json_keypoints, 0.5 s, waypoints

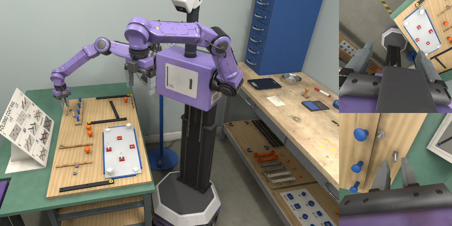R 379 -715 88, 0 0 -100, 99 -16 0, 26. L 520 74 529, 0 0 -100, 0 -100 0, 94. Base. Camera 1191 685 1001, -68 -49 -54, -59 81 2
{"right": {"points": [379.3, -715.2, 207.9, 356.7, -711.6, 87.8, 402.1, -718.9, 87.9]}, "left": {"points": [520.3, 74.4, 649.4, 520.3, 17.4, 529.4, 520.3, 131.4, 529.4]}, "base": [0.0, 0.0, 0.000]}

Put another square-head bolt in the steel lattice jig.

{"right": {"points": [378.8, -713.9, 180.2, 356.3, -710.3, 60.2, 401.7, -717.6, 60.3]}, "left": {"points": [520.3, 74.8, 649.4, 520.3, 17.7, 529.4, 520.3, 131.7, 529.3]}}
